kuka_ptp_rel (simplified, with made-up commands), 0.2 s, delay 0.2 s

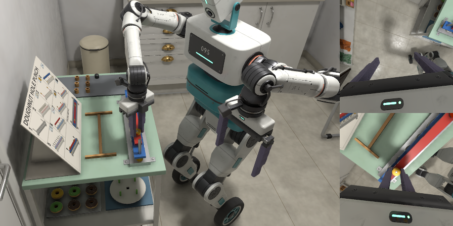R joints 114 0 -120 75 -57 70 145, 483 21 92, 0 0 -100, -99 -13 0, 29. L joints 148 59 -130 80 114 -108 14, 429 449 300, 0 0 -100, 0 -100 0, 128. Torso joints 298. Base. Camera 998 816 972, -50 -59 -64, -79 61 6

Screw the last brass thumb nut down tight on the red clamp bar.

R: PTP_REL {A1 -0.03, A2 0.02, A3 0.04, A4 0.00, A5 -0.05, A6 0.02, A7 0.02}
R: GRIP(43.9)
